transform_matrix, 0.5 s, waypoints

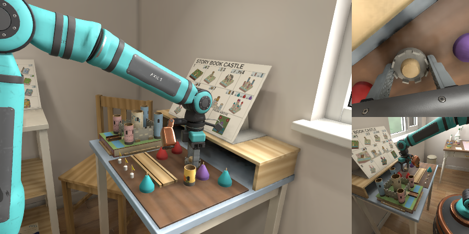R 628 172 21, 0 0 -100, -10 -100 0, 58. Camera 335 -547 415, 28 91 -29, 96 -28 4
matrix: 0.995 -0.097 0.005 0.628 -0.097 -0.995 -0.001 0.172 0.005 0.001 -1.000 0.021; gripper: 0.058

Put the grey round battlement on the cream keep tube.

matrix: 0.996 -0.089 0.000 0.628 -0.089 -0.996 -0.002 0.172 0.000 0.001 -1.000 0.041; gripper: 0.055
